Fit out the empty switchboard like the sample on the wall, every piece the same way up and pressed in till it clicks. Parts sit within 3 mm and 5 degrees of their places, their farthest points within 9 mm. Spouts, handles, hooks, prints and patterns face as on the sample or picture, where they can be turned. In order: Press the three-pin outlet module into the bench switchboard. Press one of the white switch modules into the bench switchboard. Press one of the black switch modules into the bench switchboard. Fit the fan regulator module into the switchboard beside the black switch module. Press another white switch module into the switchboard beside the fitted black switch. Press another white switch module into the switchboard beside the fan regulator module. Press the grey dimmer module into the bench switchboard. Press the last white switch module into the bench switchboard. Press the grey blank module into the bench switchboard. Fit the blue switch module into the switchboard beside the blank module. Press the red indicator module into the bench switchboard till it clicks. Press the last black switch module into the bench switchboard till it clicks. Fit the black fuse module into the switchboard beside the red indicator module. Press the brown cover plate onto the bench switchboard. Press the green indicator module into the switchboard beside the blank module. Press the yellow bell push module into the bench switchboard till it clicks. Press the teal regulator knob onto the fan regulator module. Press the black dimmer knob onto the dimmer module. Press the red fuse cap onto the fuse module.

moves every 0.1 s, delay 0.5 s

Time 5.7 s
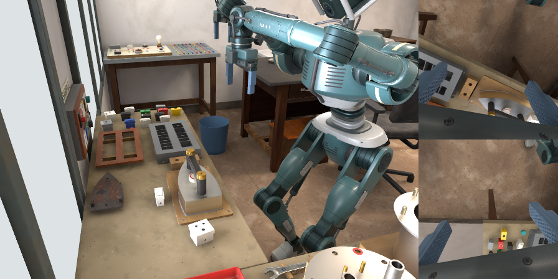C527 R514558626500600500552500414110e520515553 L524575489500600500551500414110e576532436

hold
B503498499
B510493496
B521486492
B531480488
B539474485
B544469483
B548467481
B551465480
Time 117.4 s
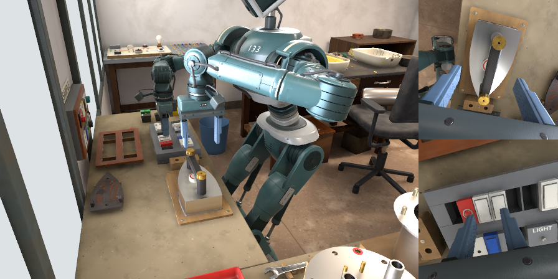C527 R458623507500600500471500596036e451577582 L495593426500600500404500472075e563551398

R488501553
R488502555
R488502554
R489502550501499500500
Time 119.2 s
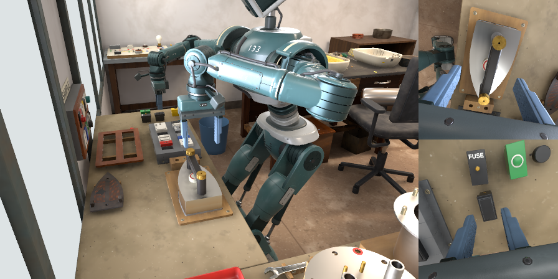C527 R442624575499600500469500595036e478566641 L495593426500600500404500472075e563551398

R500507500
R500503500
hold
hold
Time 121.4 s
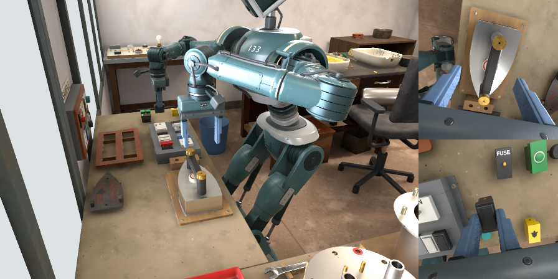C527 R445616562499600501469499595023e469567634 L495593426500600500404500472075e563552398

R508505458
R507505465499501500500
R504504477
R502502489
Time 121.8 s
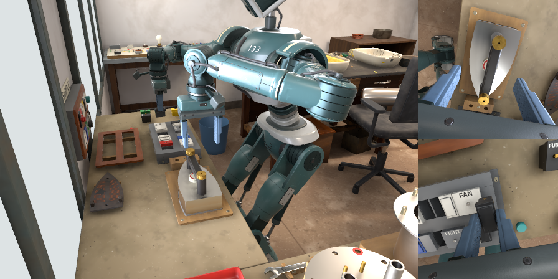C527 R449615542499600500470499596023e458571616 L495593426500600500404500472075e563552398

R501501496500500500500
hold
hold
hold
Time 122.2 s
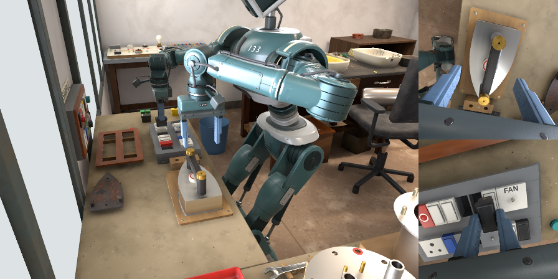C527 R453617524500600500471500596023e452574598 L495593426500600500404500472075e563552398

R500504501
R500508500e500500502
R500511500
R500511500
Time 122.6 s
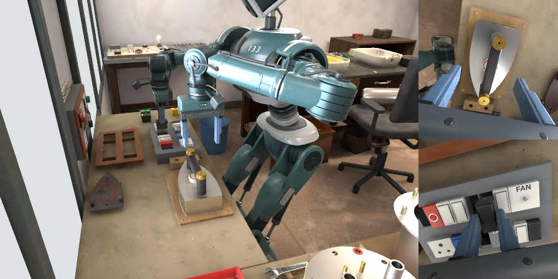C527 R454618521500600500471500596023e451574595 L495593426500600500404500472075e563552398

R500511500
R500510500
R500510501
R500509501
R500507501
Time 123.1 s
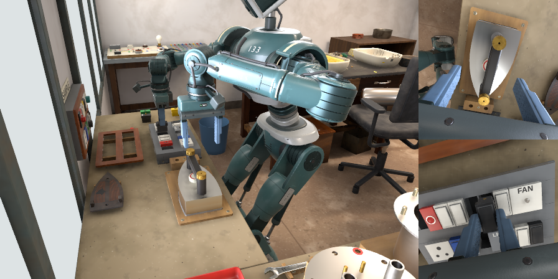C527 R454621521500600500471500596023e451575596 L495593426500600500404500472075e563552398

R500507501500500500510
R500506501501500500508
hold
R500500500500500500500
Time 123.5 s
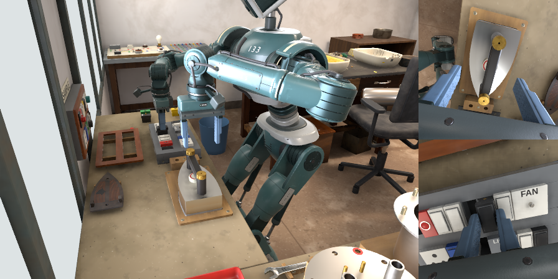C527 R454625521500600500471500596023e452577596 L495593426500600500404500472075e563552398

R500499500
R500494500
R500489499
R500489499
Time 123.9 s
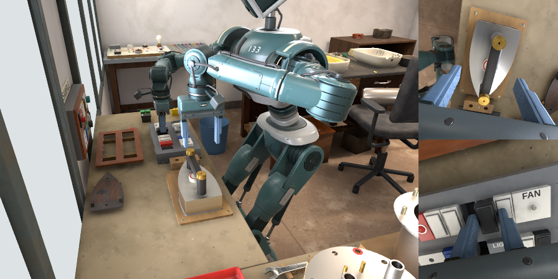C527 R454627521500600500471500596033e452578596 L495593426500600500404500472075e563552398

R500492500
hold
hold
R500500500500500500478
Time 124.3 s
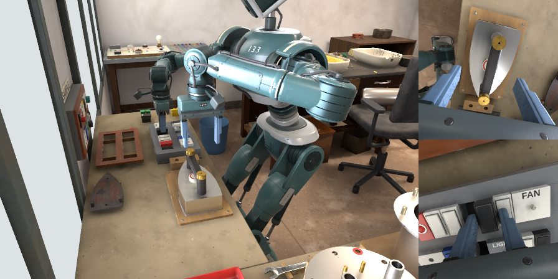C527 R454627521500600500471500596031e452577596 L495593426500600500404500472075e563552398

hold
hold
hold
hold
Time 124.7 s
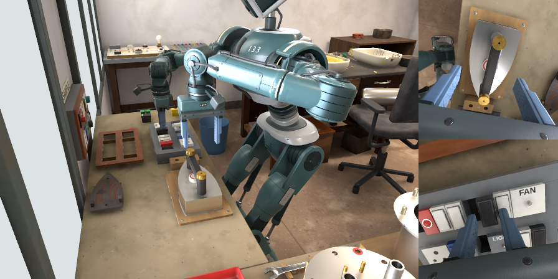C527 R454623521499600500471500596031e452576596 L495593426500600500404500472075e563552398

hold
R501501500
R500505500
R500511500
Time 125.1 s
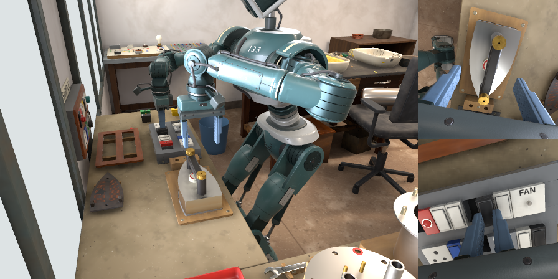C527 R454623521499600500471500596009e452576596 L495593426500600500404500472075e563552398

R500515500
R499517500
R498519500
R498521501
R499516501
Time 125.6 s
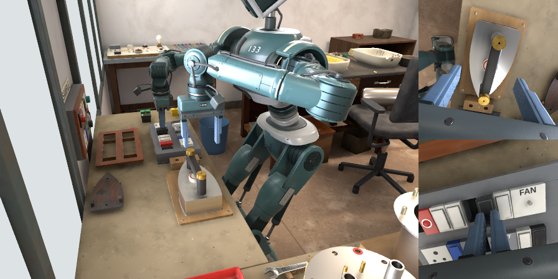C527 R454624521499600500471500596008e452576596 L495593426500600500404500472075e563552398

hold
hold
R499506500
R499497500
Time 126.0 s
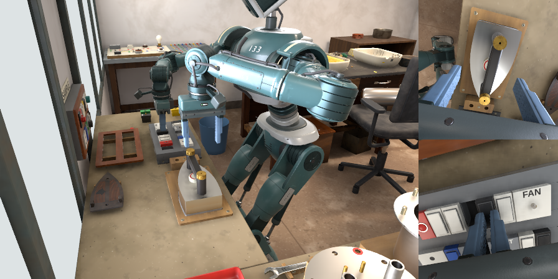C527 R454627521499600500471500596008e452578596 L495593426499600500404499472075e563552398

R499490501
R499485502500498500540
R495487509500492500540
R490492518500484500540
R485496529500476500536
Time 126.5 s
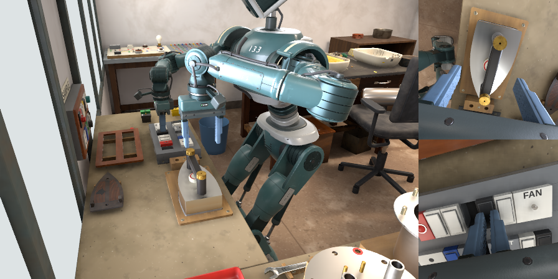C527 R454627521500600500471500596008e452578596 L495593426500600500404500472075e563552398

R482498537500469500500
R480500541501466500500
R479501541501464501500
R479501541501464501500
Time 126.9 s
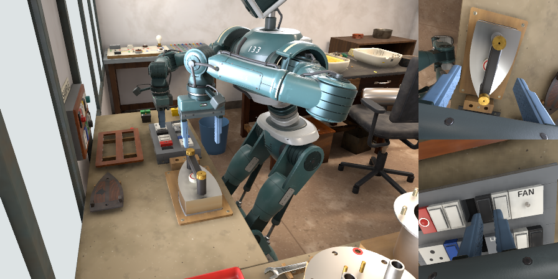C527 R453623523500600500466500594021e452576598 L495593426500600500404500472075e563552398

R480502541501464500500
R479504541501464500500
R480505541501465500500
R481505538501467500500
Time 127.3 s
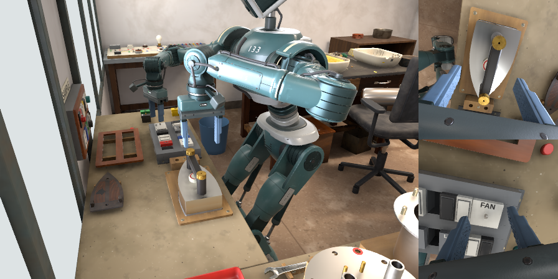C527 R445622538500600500430500571057e456572612 L495593426500600500404500472075e563552398

R483505533501471500500
R489504522500480500500
R494502512500489500500
R497501505
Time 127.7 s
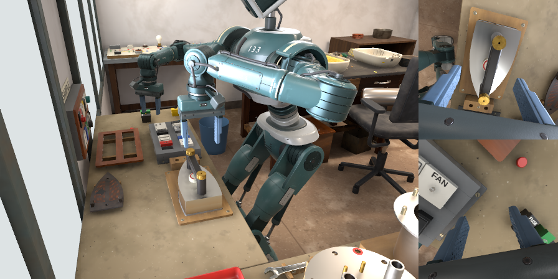C527 R436623555500600500403500525057e463569626 L495593426500600500404500472075e563552398

R499500501501499500500
hold
hold
R500504500
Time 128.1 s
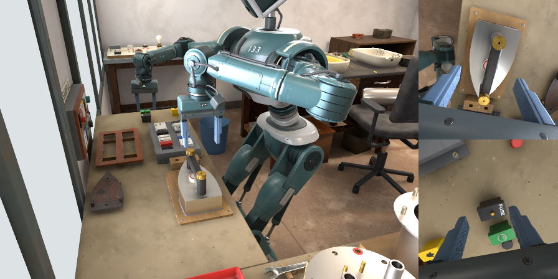C527 R429624568500600500401500486057e469568633 L495593426500600500404500472075e563552398

R499508499
R499512499
R499513499
R500512499
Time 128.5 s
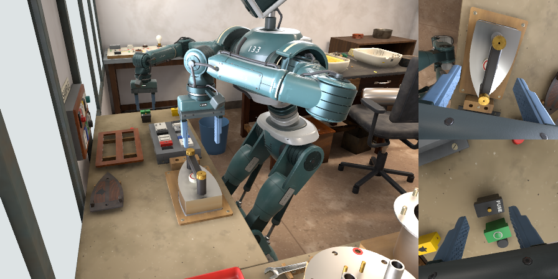C527 R428625570500600500402500480057e469568633 L495593426500600500404500472075e563552398

R500510499
R500507500
R500504500
hold
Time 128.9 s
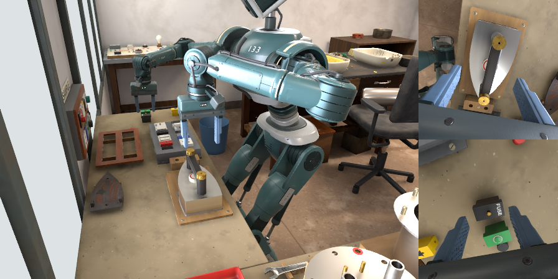C527 R428628570500600501402500480057e469569633 L495593426500600500404500472075e563552398

hold
R500500500500499500479
Re500495501
hold
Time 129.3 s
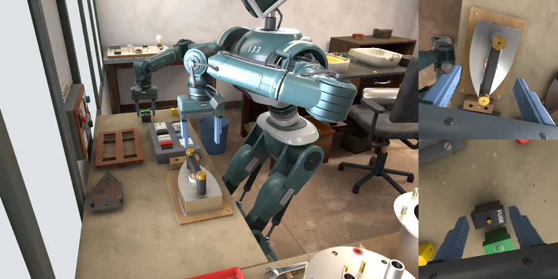C527 R428632570500600501402500480057e469570632 L495593426500600500404500472075e563552398

hold
hold
hold
hold
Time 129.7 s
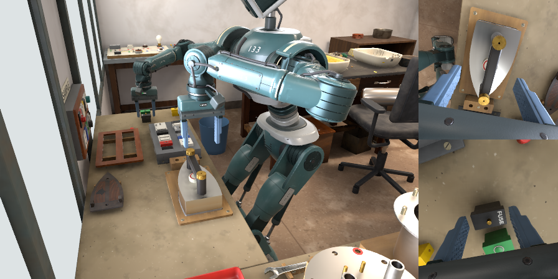C527 R428633570500600501402500479053e469570632 L495593426500600500404500472075e563552398

hold
R501496497
R503489492
R508477481
R513468470499499500500
R517470462
R519476457500499500500
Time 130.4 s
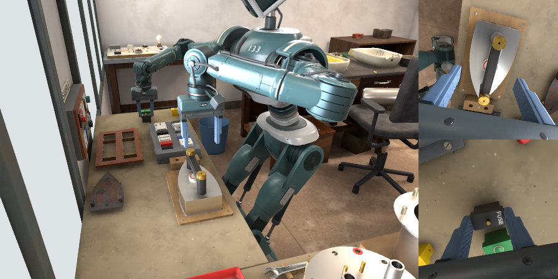C527 R428633570500600500402500479044e469569632 L495593426500600500404500472075e563552398

R519486454
R519495454500499500500
R519500454500498500500
R519501455
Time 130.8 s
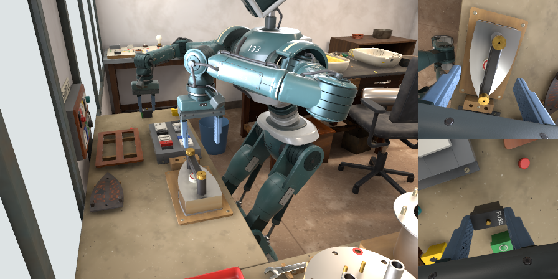C527 R431623562500600500402500478044e466568629 L495593426500600500404500472075e563552398

R519500455500499500500
R520500454499498500500
R520501454e490499457
R519502455500499500500e493500456
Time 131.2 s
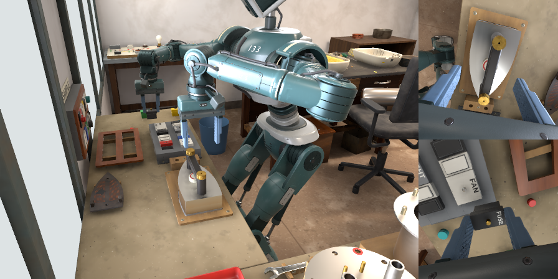C527 R440617543499600500403499477044e457568616 L495593426500600500404500472075e563552398

R519501455500499500500e496501456
R519502456499498500500e499501457
R518502458e502502458
R516502463500499500500
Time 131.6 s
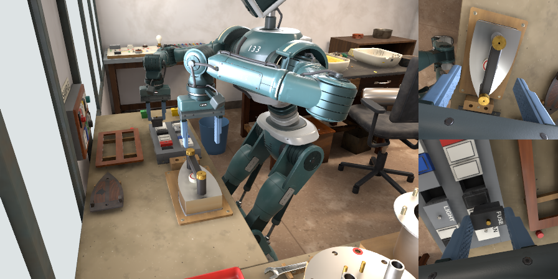C527 R449617523499600500403499474044e451571598 L495593426500600500404500472075e563552398

R511502474
R506501486
R502500494
hold
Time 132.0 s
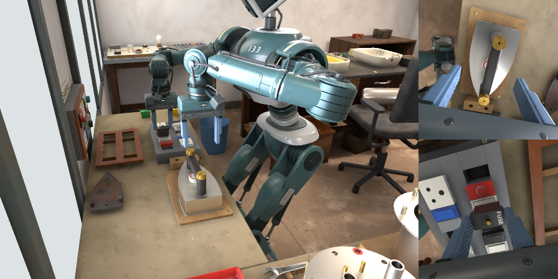C527 R457618503499600500404500473044e449570578 L495593426500600500404500472075e563552398

hold
hold
R499505500
R499509500500499500500
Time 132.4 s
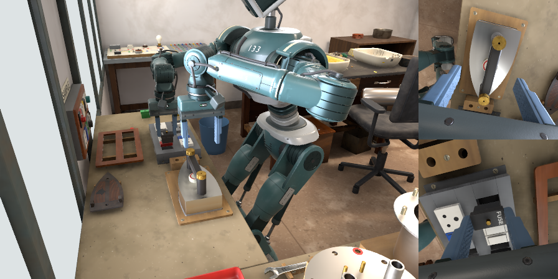C527 R463618491499600500404500472044e451571565 L495593426500600500404500472075e563552398

R499512500
R499512500
R499511500
R499511500
R500513500
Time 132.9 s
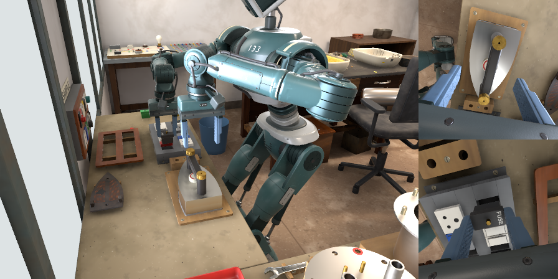C527 R463619491499600500404499472044e451571565 L495593426500600500404500472075e563552398

R500515500
R500517501
R500517501
R500519501
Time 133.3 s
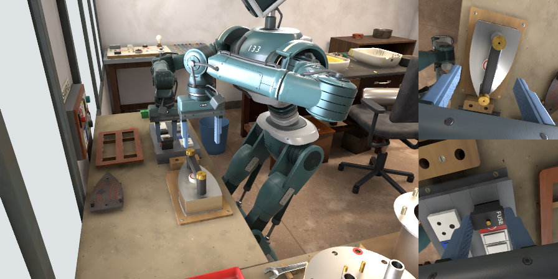C527 R462624491499600500404499471044e451574565 L495593426500600500404500472075e563552398

R500517501
R500517501
hold
hold
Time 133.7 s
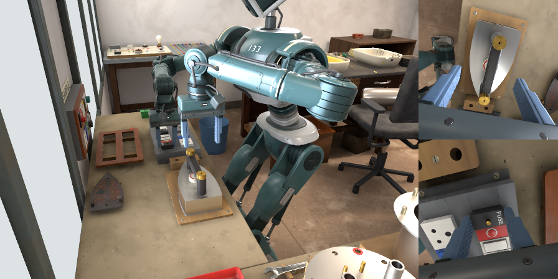C527 R462628491499600500404499471044e452576565 L495593426500600500404499472075e563551398

R500509501
R500501501500500500511
R500500501
hold
hold
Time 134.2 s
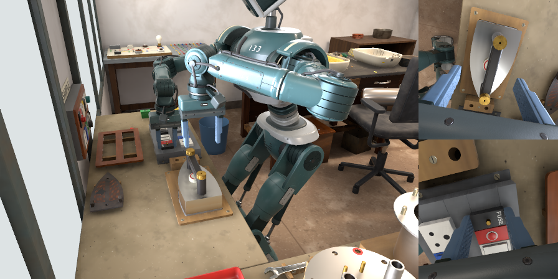C527 R462630491499600500404499471044e452576565 L495593426499600500404499472075e563551398

hold
hold
R500493500
R500486500
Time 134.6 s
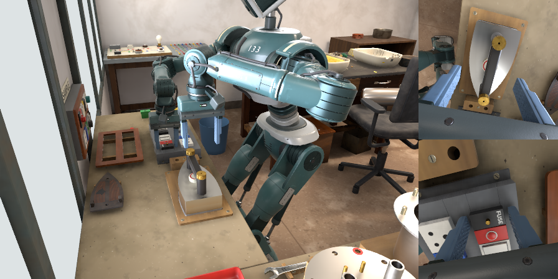C527 R462630491499600500404499471055e452576566 L495593426500600500404500472075e563552398

R496474501
R489467503500500500482
R476474506
R462486510
R452494513
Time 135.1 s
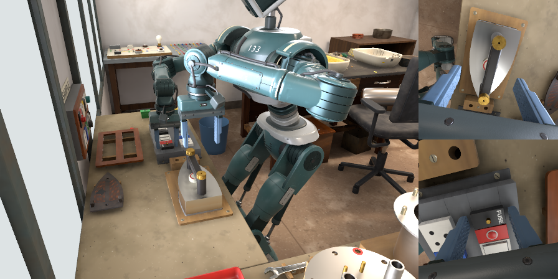C527 R462629491499600500404499471055e452576566 L495593426500600500404500472075e563552398

R448499513
R447501514
R447502514
R450502513
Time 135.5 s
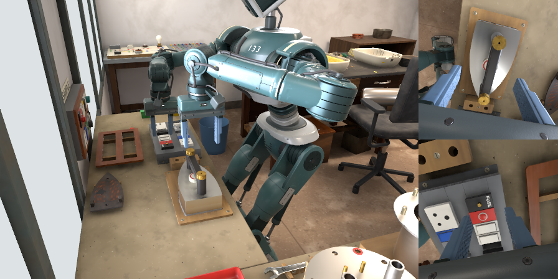C527 R457617492499600500404499471041e450570567 L495593426500600500404500472075e563551398

R457502511
R471502508
R485502504
R494501501501501500500
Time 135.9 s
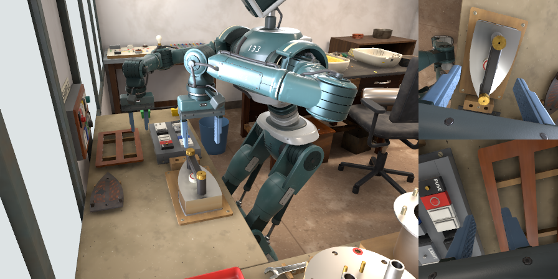C527 R438616497500600500404500471037e449567571 L495593426500600500404500472075e563552398

hold
hold
hold
R500505501
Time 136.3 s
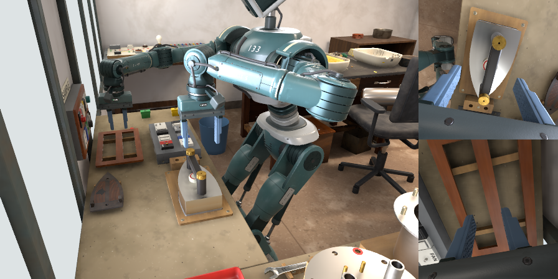C527 R417617502500600500404500471037e449566570 L495593426500600500404500472075e563551398

R500512501
R500520501
R500525501
R500526500
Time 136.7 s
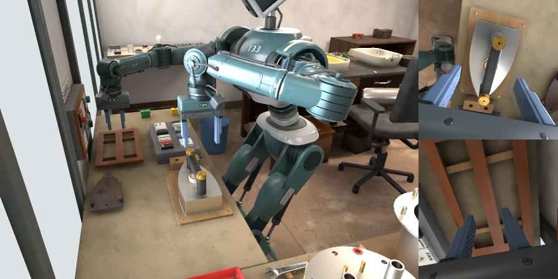C527 R415617502500600500404500472037e449566569 L495593426500600500404500472075e563552398

R500524500
R499520500
R500515500
R500509500
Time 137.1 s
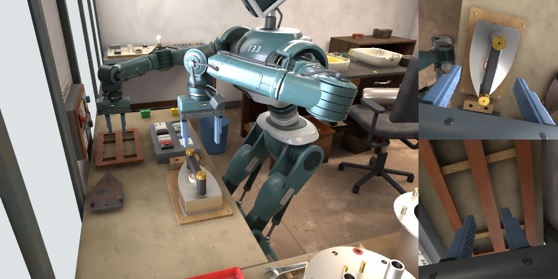C527 R415624503500600500404500472037e450568569 L495593426500600500404500472075e563552398

R500506500
hold
hold
R500500500500500500479
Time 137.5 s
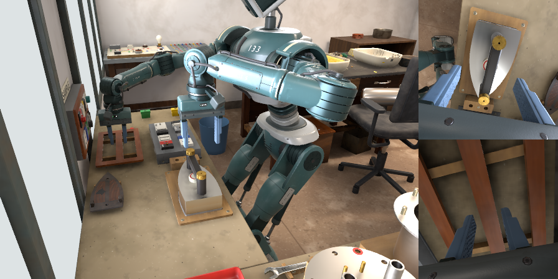C527 R415634503500600500404500472037e451573569 L495593426500600500404500472075e563552398

hold
hold
hold
hold
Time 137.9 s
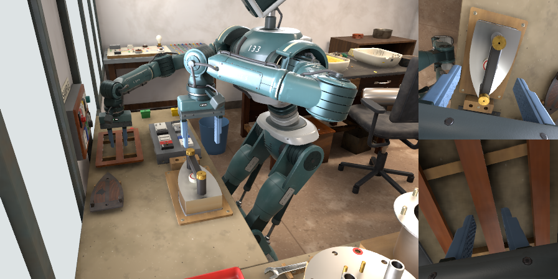C527 R415636503500600500404500472037e451574569 L495593426500600500404500472075e563552398

hold
R503496500
R507490502
R515477504
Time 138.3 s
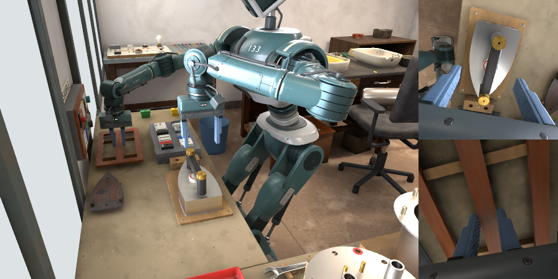C527 R415636503500600500404500472024e451574569 L495593426500600500404500472075e563552398

R525468507
R533466509
R538472510500500500500
R539483511
R539494511
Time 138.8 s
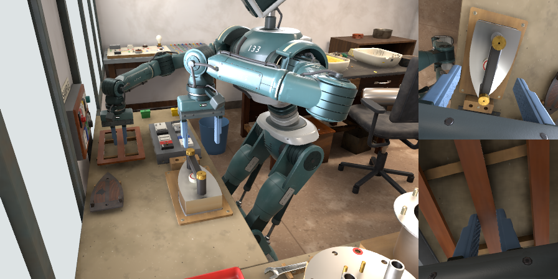C527 R417633503500600500404500472024e450573570 L495593426500600500404500472075e563552398

R540501511
R540505511
R538507511
R538509511
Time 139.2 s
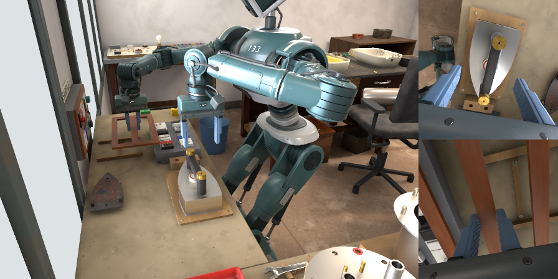C527 R432620508499600500404499472024e449569580 L495593426500600500404500472075e563552398

R534509509
R529508508
R519505505
R509503502
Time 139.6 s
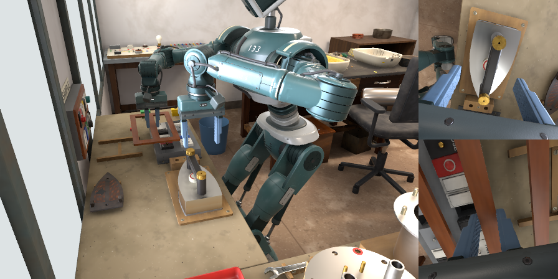C527 R446620512499600500404499472024e449570587 L495593426500600500404500472075e563552398

R503502501
R501500500
hold
hold
